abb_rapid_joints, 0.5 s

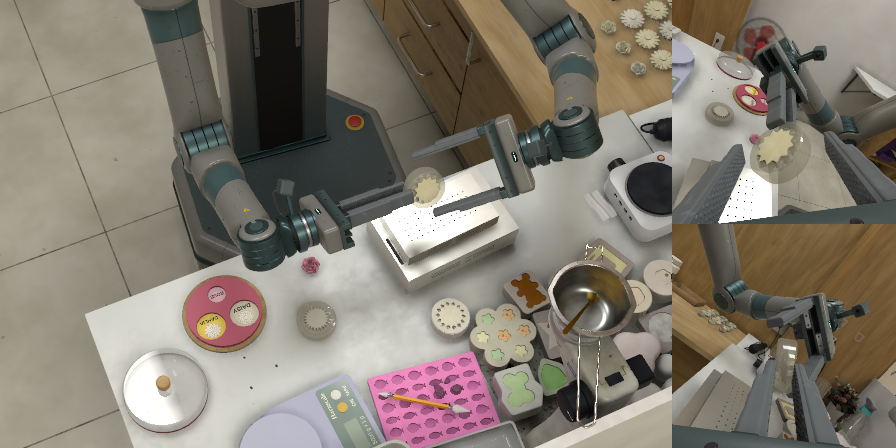R joints 18 -1 -4 100 -89 90 -92, 529 51 959, -8 100 0, 86 7 50, 20. L joints 31 34 -22 105 -74 85 -15, 527 101 967, -15 -90 -40, -78 -13 61, 92. Torso joints 711. Base. Camera 1384 -390 2545, -46 17 -87, 32 95 2
T_ROB_R: MoveAbsJ [18.4,-0.5,-4.4,100.1,-89.2,89.9,-91.7], vmax, fine, tool0;
T_ROB_R: g_MoveTo 19.6;
T_ROB_L: MoveAbsJ [31.4,33.6,-21.9,104.6,-74.4,84.8,-14.6], vmax, fine, tool0;
T_ROB_L: g_MoveTo 92.5;
Set_torso [711.0];
Set_base [0.0,0.0,0.0];

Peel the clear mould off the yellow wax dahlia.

T_ROB_R: MoveAbsJ [18.3,-0.4,-4.6,100.4,-89.2,89.4,-33.4], vmax, fine, tool0;
T_ROB_R: g_MoveTo 9.6;
T_ROB_L: MoveAbsJ [23.0,34.0,-17.0,102.9,-66.0,78.0,0.8], vmax, fine, tool0;
Set_torso [710.0];
Set_base [-0.1,0.2,0.0];
